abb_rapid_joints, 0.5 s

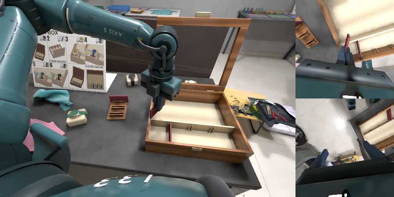R joints -16 137 41 93 -43 101 -148, 386 -287 365, 0 0 -100, 0 100 0, 110. L joints 119 37 -113 116 -71 77 59, 386 129 127, 0 1 -100, -23 -97 -1, 4. Torso joints 254. Base. Head 25 43. Camera 104 35 437, 66 31 -68, 42 -91 0
T_ROB_R: MoveAbsJ [-16.0,137.5,41.1,92.8,-43.1,100.6,-148.2], vmax, fine, tool0;
T_ROB_R: g_MoveTo 110.0;
T_ROB_L: MoveAbsJ [119.3,37.0,-112.7,116.3,-70.8,77.1,58.9], vmax, fine, tool0;
T_ROB_L: g_MoveTo 4.0;
Set_torso [253.9];
Set_base [0.0,0.0,0.0];
Set_head [25.1,42.9];

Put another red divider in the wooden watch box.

T_ROB_R: MoveAbsJ [-16.0,137.4,41.1,92.9,-43.1,100.5,-148.2], vmax, fine, tool0;
T_ROB_L: MoveAbsJ [119.1,21.5,-111.5,110.2,-66.9,72.3,85.0], vmax, fine, tool0;
T_ROB_L: g_MoveTo 0.5;
Set_base [-0.1,-0.1,0.0];
